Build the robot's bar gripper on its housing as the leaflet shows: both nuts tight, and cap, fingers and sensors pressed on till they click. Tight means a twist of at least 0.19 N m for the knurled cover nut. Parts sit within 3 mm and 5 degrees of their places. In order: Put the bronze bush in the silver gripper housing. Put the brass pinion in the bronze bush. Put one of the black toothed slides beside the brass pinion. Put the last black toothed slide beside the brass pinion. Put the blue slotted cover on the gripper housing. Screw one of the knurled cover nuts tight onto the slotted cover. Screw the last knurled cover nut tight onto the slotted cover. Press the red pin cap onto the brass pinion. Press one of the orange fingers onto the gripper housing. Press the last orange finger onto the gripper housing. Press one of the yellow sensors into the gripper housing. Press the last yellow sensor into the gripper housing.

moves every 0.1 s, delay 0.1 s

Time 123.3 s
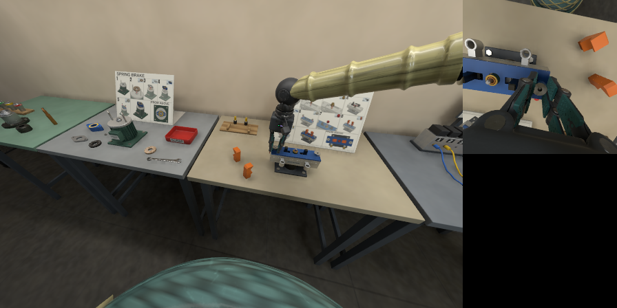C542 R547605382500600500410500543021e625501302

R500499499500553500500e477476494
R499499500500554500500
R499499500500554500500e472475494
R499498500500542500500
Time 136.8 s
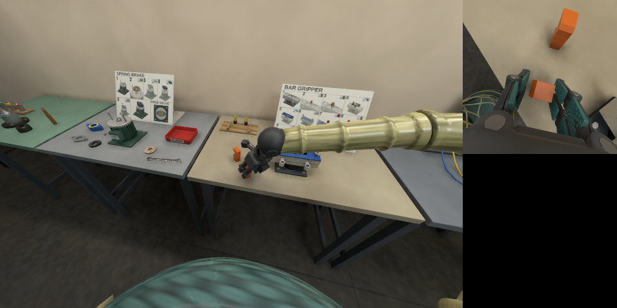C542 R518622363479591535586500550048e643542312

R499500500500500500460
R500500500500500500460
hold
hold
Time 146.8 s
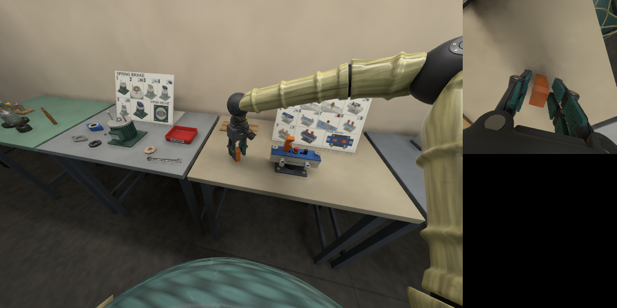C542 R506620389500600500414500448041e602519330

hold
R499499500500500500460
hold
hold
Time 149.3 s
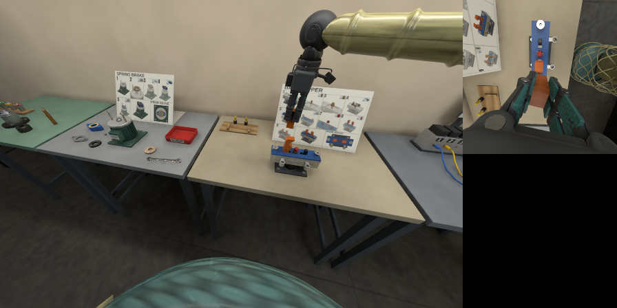C542 R558567379499600501457500410023e644513293

R539533493500487499500e527525483
R526537495500491499500e520523489
R514535498e512518495
R506528499500498500500e506512499
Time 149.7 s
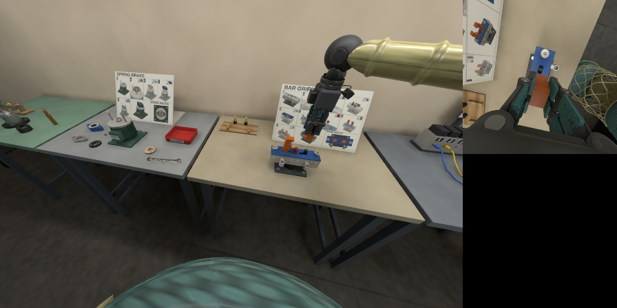C542 R576580376499600500477500403023e656524285

R501518499e503507501
R500510499e502504501
R499504500e500502501
hold
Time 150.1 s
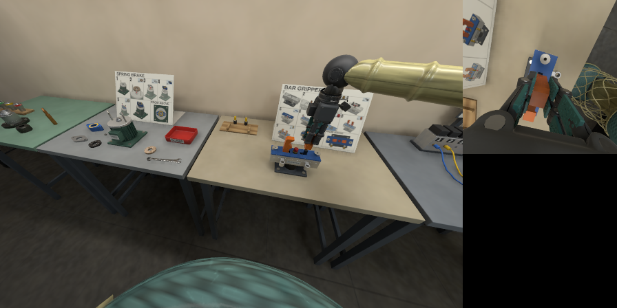C542 R578589375499600500478500402023e658528285

hold
hold
R500502500
R500505500
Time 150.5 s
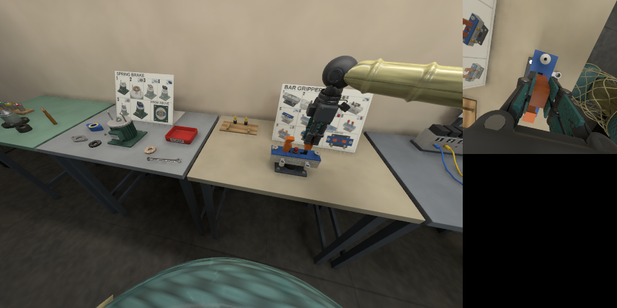C542 R578589375499600500478500402023e658528285

R500505500
R499504500
R499503500
R499504500
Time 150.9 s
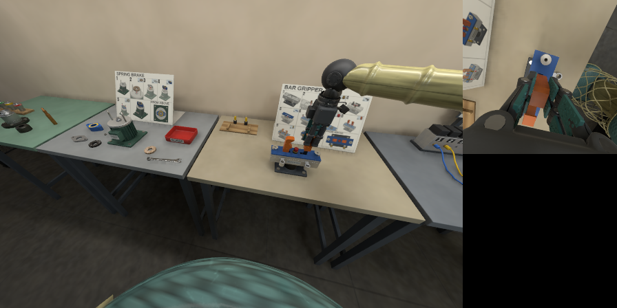C542 R578592375499600500478500402023e659529285

R500506500
R501508500
R501508500
R500508500
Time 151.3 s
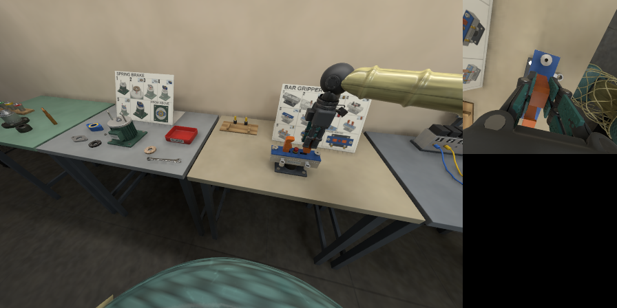C542 R578594375499600500478500402023e659530286

R499505500
R499502500
hold
hold
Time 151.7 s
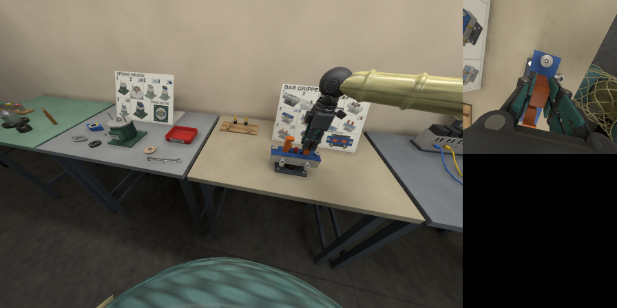C542 R578596376499600500478500402023e659530286

R500506500e502506501
R500509500
R500510500
R500510500
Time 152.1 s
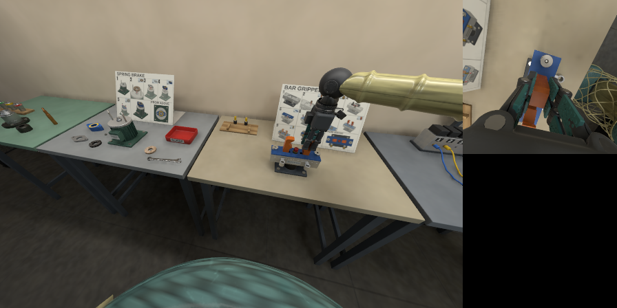C542 R578597376499600500478500402023e659531286

hold
R500509500
R500503500
R500497500
R500496500
hold
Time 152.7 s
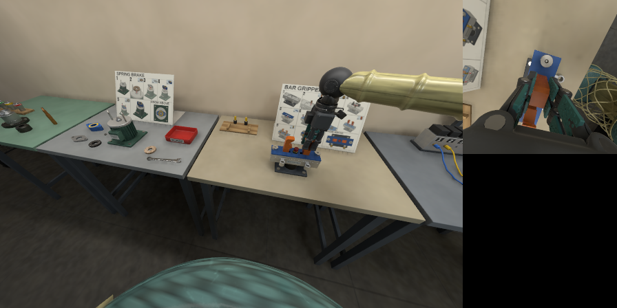C542 R578596375499600500478500402023e659531286

R499496500
hold
R499496500500500501510
hold
hold
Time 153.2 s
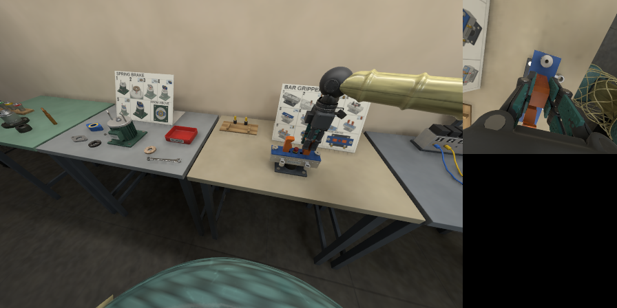C542 R578596375499600500478499402030e659531286

hold
R500499500
R500488500
R498475501501500500496e497492499
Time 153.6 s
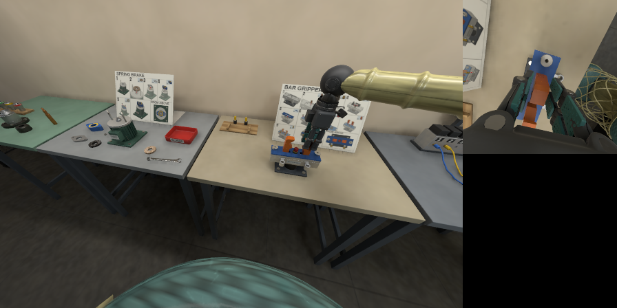C542 R578595375499600500478499402034e659530285

R492462507501495500500e492488504
R486458517502489500500e485485512
R476466531504481499500e478487524
R467479542506475499500e472493534
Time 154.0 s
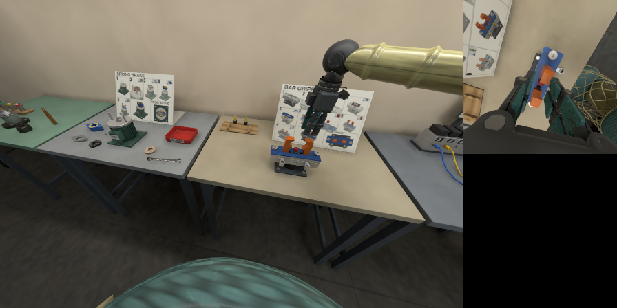C542 R574579381498600502490502401030e655525287

R463491548507472499500e470499538
R462496549507471499500e469503539
R462499548508470498500e468505538
R462500548509470497500e467506536
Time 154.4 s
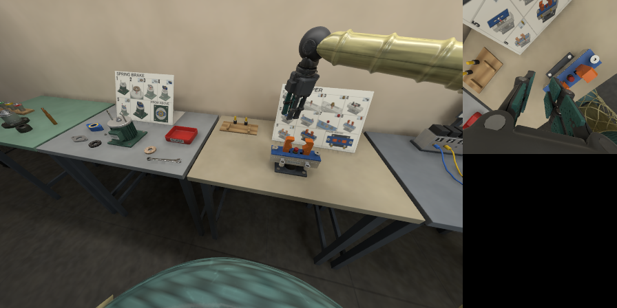C542 R558574401497599511531511406030e642524303

R462500548509471496500e466507535
R462501549509471496500e464507534
R462501549509470495500e462507532
R462501549509471494500e460509531
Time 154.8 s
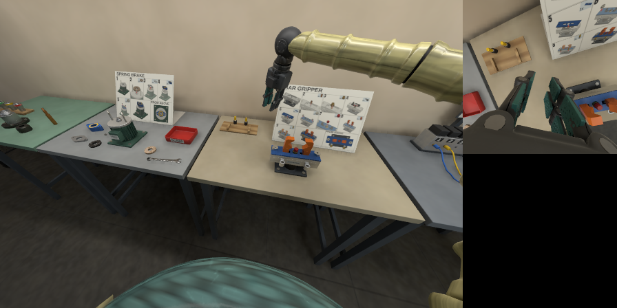C542 R542574422495598520570518430030e627526319

R462500549509471494500e459509529
R462501549509471493500e457510528
R462503549510472492500e456511526
R463508548510472492500e456514524
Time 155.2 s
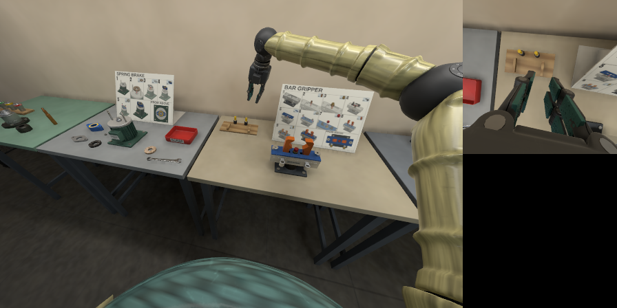C542 R525574443494595529594516469030e608530332

R465518545509474492500e458518522
R468529541509477492500e462522520
R474541534508481493500e471526517
R481549525506486494500e481529513
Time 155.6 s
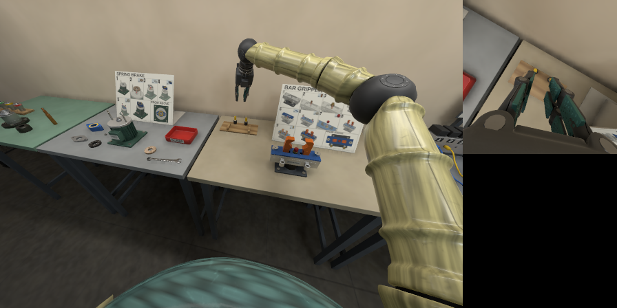C542 R511584462492592537600506506030e589538343

R489551516505491496500e491528510
R494548510503495498500e497525506
R497540504502497499500e501520504
R499532502e502515503
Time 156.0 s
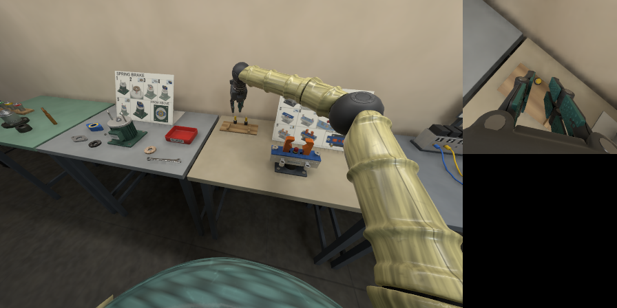C542 R506604468492591541598501519030e582549347

R500520500e503509501
R500511500
hold
hold
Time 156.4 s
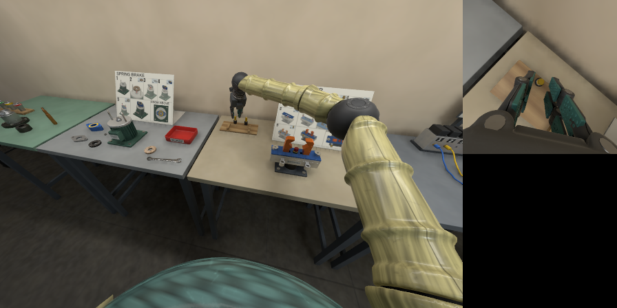C542 R506612469492591541598500519030e583554348

hold
R501508500
R501517500
R501520501
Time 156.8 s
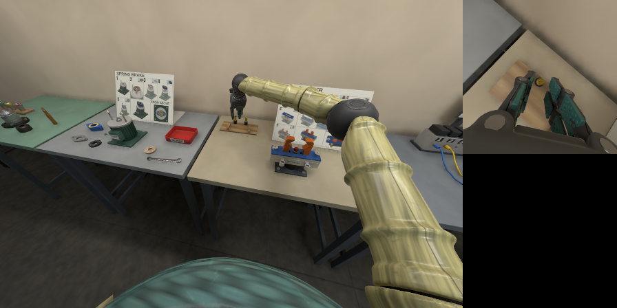C542 R506614469492591542598500519030e583554348

R501516500
R500510499e501508502
R500506500
hold
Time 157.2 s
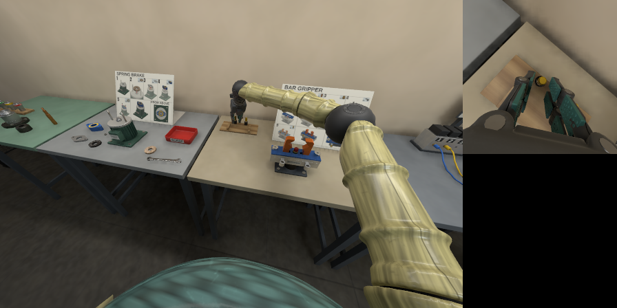C542 R506621469492591541598500519030e584558349

hold
R499499499500500500470
hold
hold
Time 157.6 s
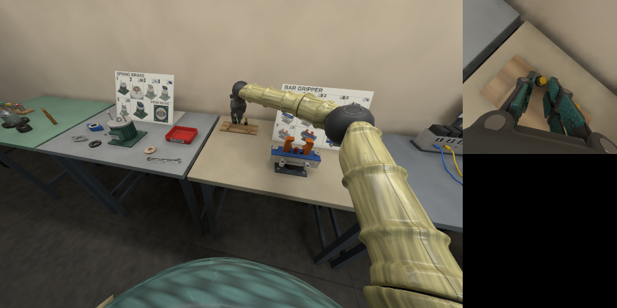C542 R506621469492591541598500519016e584559349

hold
hold
hold
R500488500
R500476496
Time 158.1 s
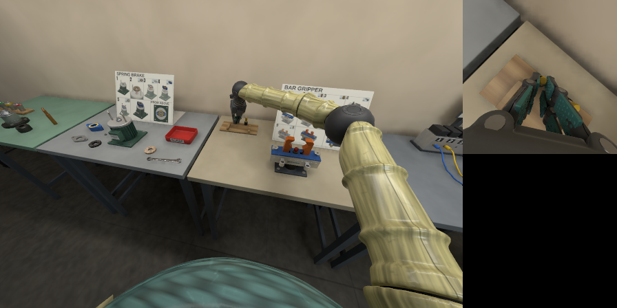C542 R506621469492591541598500519012e584559349

R504471479500501500500e519480492
R508476460e537476485
R511482448499502500500e544477481
R511488443499502500500e543479480
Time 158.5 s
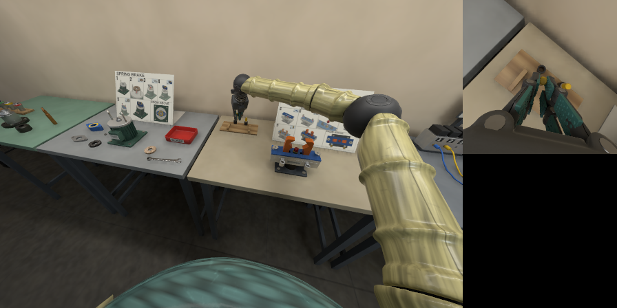C542 R509610457492590543598500518012e592550345

R510492442499502500500e541482479
R511494442498503500500e537482478
R512494441e535483477
R511495441498502500500e533485477
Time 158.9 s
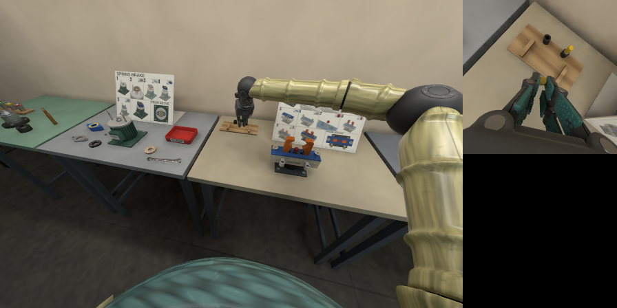C542 R513606432494590543599500514012e610541336

R511495442499503500500e530485477
R511495442499503500500e528486477
R511494442498502500500e527488477
R511494442498502500500e525487476
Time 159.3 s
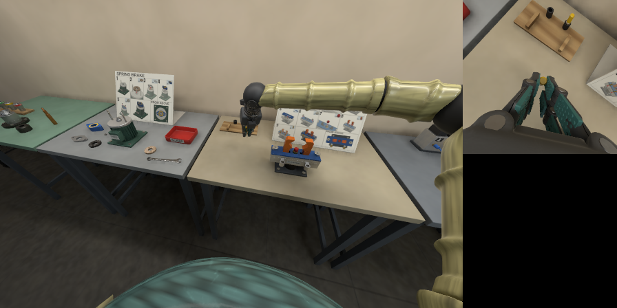C542 R518604407495590543599500511012e624535325

R511495442499503500500e524489476
R512495442499503499500e523490476
R516494443e525491473
R522494447498502500500e527493470
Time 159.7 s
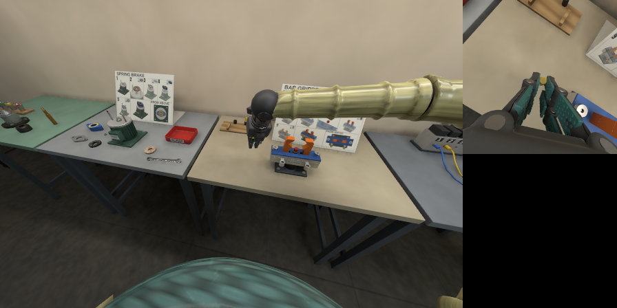C542 R524601382497590543600500507012e635530314

R533494455498503500500e533497464
R542494466499503500500e537502459
R546496480499503500500e537508459
R545499492e531511464
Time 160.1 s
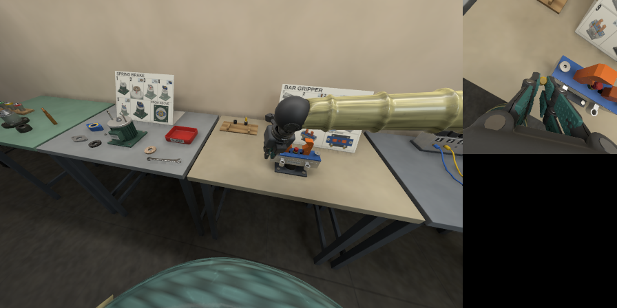C542 R539598364498590543600501504012e649529299

R535506498499502499500e523512474
R524511499
R512511499
R504508500
